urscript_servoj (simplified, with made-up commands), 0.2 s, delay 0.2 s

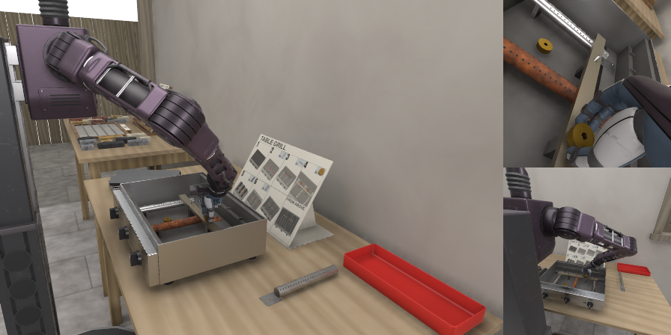R joints 56 59 -100 94 111 -29 -70, 385 -190 68, 0 0 -100, 18 98 0, 21, tips 13 22 105, 20 56 105, 5 57 105, -8 34 55, -18 33 50. Torso joints 815. Base. Camera -4 -1070 537, 49 81 -31, 86 -51 3
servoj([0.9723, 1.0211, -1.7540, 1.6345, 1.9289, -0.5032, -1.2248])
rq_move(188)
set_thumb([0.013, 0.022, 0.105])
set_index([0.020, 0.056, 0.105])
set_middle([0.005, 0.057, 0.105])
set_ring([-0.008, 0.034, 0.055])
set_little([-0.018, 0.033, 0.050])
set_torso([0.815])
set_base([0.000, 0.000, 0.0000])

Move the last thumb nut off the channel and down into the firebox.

servoj([0.9960, 1.0428, -1.7588, 1.6717, 1.9061, -0.5123, -1.1881])
rq_move(238)
set_thumb([0.014, 0.033, 0.102])
set_index([0.019, 0.050, 0.104])
set_middle([0.005, 0.053, 0.104])
set_ring([-0.008, 0.034, 0.052])
set_little([-0.017, 0.033, 0.047])
set_base([0.000, 0.000, -0.0002])
